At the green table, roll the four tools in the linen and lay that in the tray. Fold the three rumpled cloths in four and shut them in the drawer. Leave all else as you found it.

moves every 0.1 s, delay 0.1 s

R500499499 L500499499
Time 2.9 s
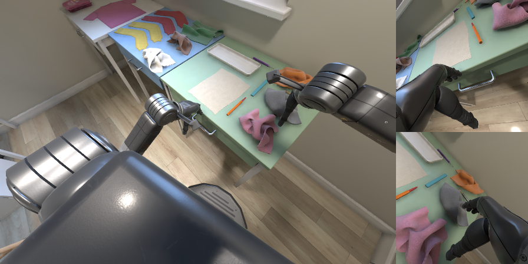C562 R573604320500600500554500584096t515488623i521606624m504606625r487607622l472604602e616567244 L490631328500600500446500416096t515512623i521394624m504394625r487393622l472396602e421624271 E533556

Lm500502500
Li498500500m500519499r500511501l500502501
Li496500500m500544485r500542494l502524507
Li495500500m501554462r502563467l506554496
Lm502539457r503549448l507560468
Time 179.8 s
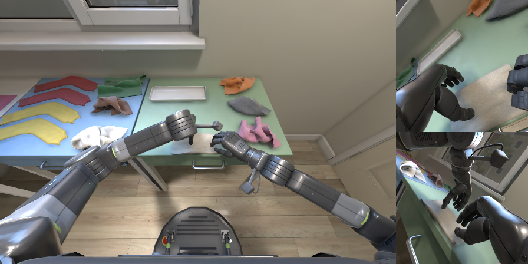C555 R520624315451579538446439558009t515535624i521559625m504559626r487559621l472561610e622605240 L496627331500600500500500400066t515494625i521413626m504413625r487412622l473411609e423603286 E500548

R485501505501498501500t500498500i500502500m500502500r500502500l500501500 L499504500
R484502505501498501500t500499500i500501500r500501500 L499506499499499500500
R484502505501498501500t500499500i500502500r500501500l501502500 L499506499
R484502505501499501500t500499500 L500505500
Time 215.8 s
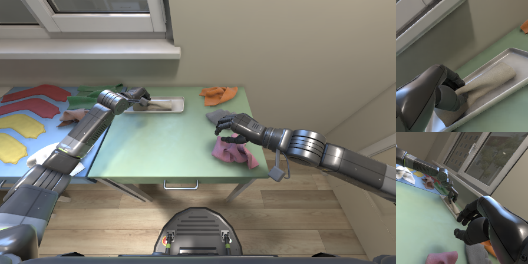C555 R523601312449581529437442551014t515532625i521561625m504561626r487562621l473564610e633582251 L440627378511595530493531405000t516458622i521442625m504445625r487432621l472445609e399601271 E500548

L500502498
hold
hold
hold
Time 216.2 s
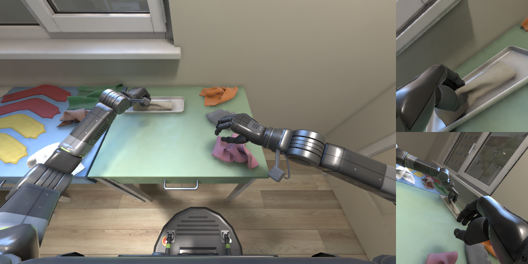C555 R523601312449581529437442551014t515532625i521561625m504561626r487562621l473564610e633582251 L440627378509595529493530405000t517457622i521442625m504444625r487432621l472445609e399602271 E500548

L500499499
hold
hold
hold
L500499499
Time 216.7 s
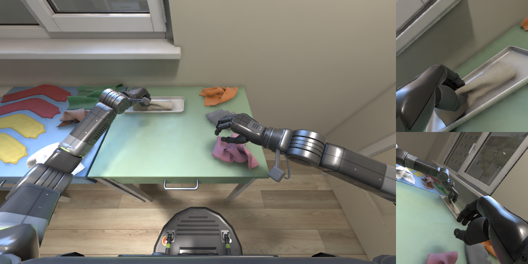C555 R523601312449581529437442551014t515532625i521561625m504561626r487562621l473564610e633582251 L440627378509595529493529405000t517458622i521442625m504444625r487432621l472445609e399601271 E500548

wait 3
L499500499t500491497r500501500
L499502499499500501500t500496498i500505498m500500499r500502501l500498500
Lt499506501i500498500m500495500r500503501l500493500
L500500500t498510503i500497501m500495501r500506501
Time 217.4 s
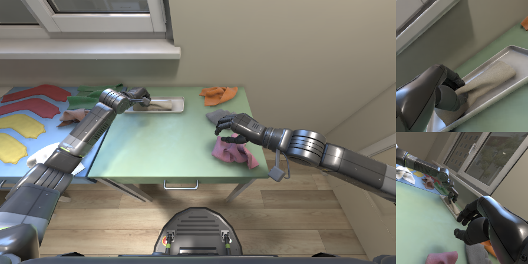C555 R523601312449581530437442551014t515532625i521561625m504561626r487562621l473564610e633582251 L440628378508596528493529404001t516459622i521442625m504443624r487433622l472442609e399601272 E500548

L500498501t498516503i500491501m500490501r500499500l499490500
L500497501t499511502i500495501m500496501r500501500l500495500
L500496500t500511500i500493500m500493500r500495500l501492500
L500495500t500503500i500499500m500499500r500499500l501498500
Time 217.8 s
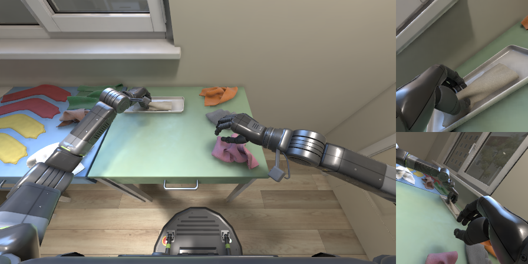C555 R523601312449581529437442552014t515532625i521561625m504561626r487562621l473564610e633582251 L440627378508596528493528404024t515474625i521434626m504435625r487434622l472433609e400601272 E500548

L500492500t500504500i500495500m500494500r500494500l500494500
L500490500t500499500i500498500m500498500r500498500l500498500
L500487500t500505500i500493500m500493500r500493500l500493500
L500483498t500501500i500499500m500499500r500499500l500499500
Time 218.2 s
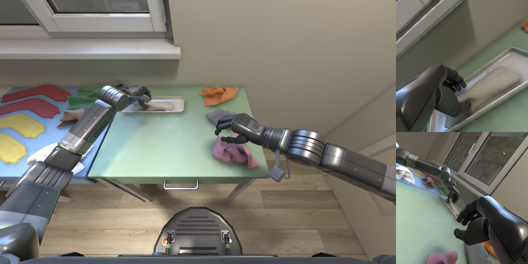C555 R523601312449581529437442551014t515532625i521561625m504561626r487562621l473564610e633582251 L440624379508596528493529404032t515477625i521430626m504430625r487429622l472427609e400600273 E500548

L502478495t500506500i500495500m500495500r500495500l500494500
L505473492500499501500t500501500i500499500m500499500r500499500l500499500
L508472488499499503500t500506500i500494500m500494500r500494500l500494500
L512472483499499503500t500506500i500493500m500493500r500493500l500494500
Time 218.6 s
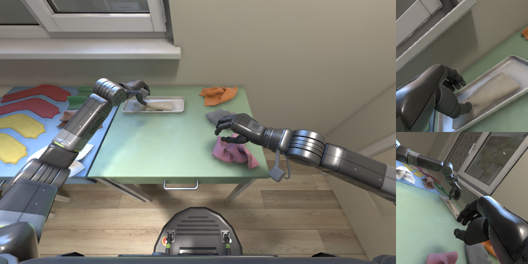C555 R523601312449581529437442551014t515532625i521561625m504561626r487562621l473564610e633582251 L442614376506596528494528404040t515481625i521425626m504425625r487425622l472423609e398597274 E500548

L515475477498500503500
L516477474498500502500
L515483476497499503500
L513489479
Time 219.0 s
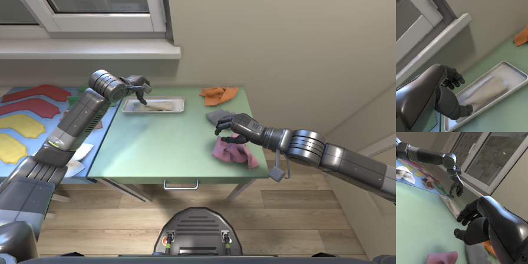C555 R523601312449581529437442551014t515532625i521561625m504561626r487562621l473564610e633582251 L447606367502597525494525403051t514486625i521420626m504419625r487419622l472417609e398596275 E500548

L510493485498500501500
L506497490
L503498495
L502499498500500500500
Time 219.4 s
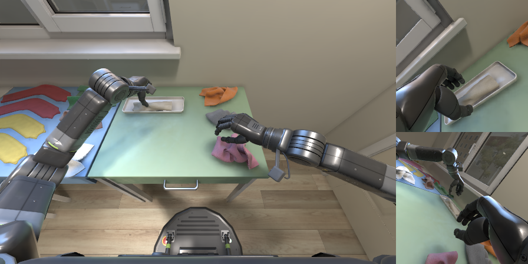C555 R523601312449581529437442551014t515532625i521561625m504561626r487562621l473564610e633582251 L450604362501597523493523403051t514486625i521419626m504419625r487419622l472417609e398596275 E500548

hold
hold
hold
L507500501500503500500
L516501504499506500500t501501500
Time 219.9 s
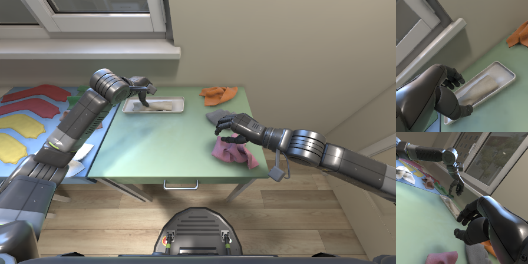C555 R523601312449581529437442551014t515532625i521561625m504561626r487562621l473564610e633582251 L451604363501597523493524403051t514486625i521419626m504419625r487419622l472417609e399596276 E500548

L526503506499510500500
L532504508499512500500
L536505508498513501500
L536504509498513501500l500499500
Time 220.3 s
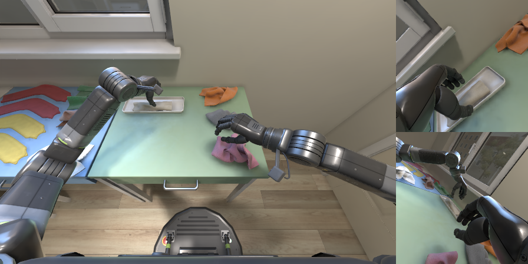C555 R523601312449581529437442552014t515532625i521561625m504561626r487562621l473564610e633582251 L462606365504598521480522405052t515487625i521419626m504419625r487419622l472417609e405596281 E500548

L536504508498514500500e518495516
L536504508499514500500
L535504508499513500500
L536505509499513500500t500501500m500499500r500499500
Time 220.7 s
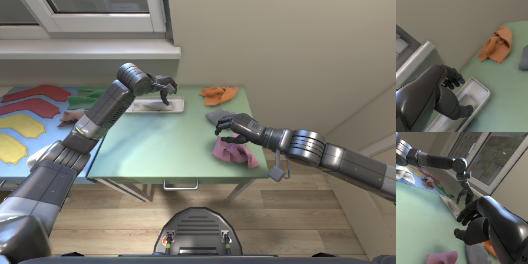C555 R523601312449581529437442551014t515532625i521561625m504561626r487562621l473564610e633582250 L477608369507598517461519410052t515487625i521419626m504419625r487419622l472416609e413595288 E500548

L536504509499513500500
L536504508499514501500
L535503508499513501500
L534504508499513501500i500499500l500499500
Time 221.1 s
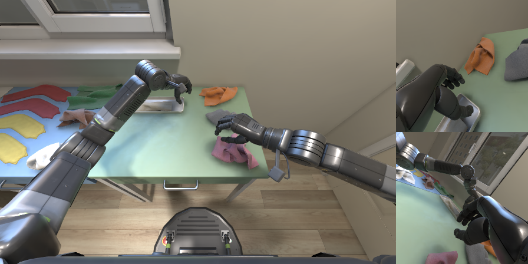C555 R523601312449581529437442552014t515532625i521561625m504561626r487562621l473564610e633582250 L491611373509599514445516418053t515487625i521419626m504418625r487418622l472416609e424592294 E500548

L531503508499512501500
L527503506499510500500
L520502504500507500500
L513501503500505500500
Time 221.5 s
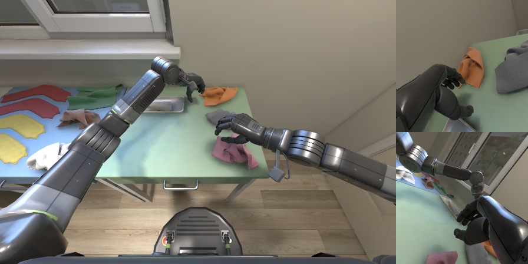C555 R523601312449581529437442552014t515532625i521561625m504561626r487562621l473564610e633582250 L504613376510599510433514428054t515488625i521419626m504418625r487418622l472415609e433589298 E500548

L506499501500503500500
L502499500
hold
hold
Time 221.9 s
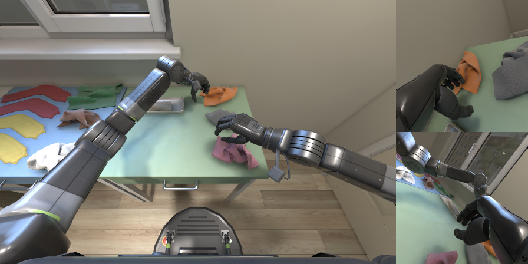C555 R523601312449581529437442551014t515532625i521561625m504561626r487562621l473564610e633582250 L507613377510599510430514430054t515488625i521419626m504418625r487418622l472415609e435589299 E500548

hold
hold
hold
L498499499
hold
L498499499
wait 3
